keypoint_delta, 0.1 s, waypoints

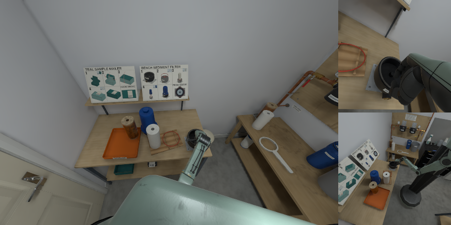R 227 856 488, -1 100 0, 26 0 96, 0, tips 22 42 128, 24 70 130, 8 52 89, -13 49 80. Base. Head -75 46. Camera 1020, 0 72 70, 100 0 0

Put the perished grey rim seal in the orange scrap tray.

R513522497501500499501499499t500500500i500500500m500500500r500500500 E501500
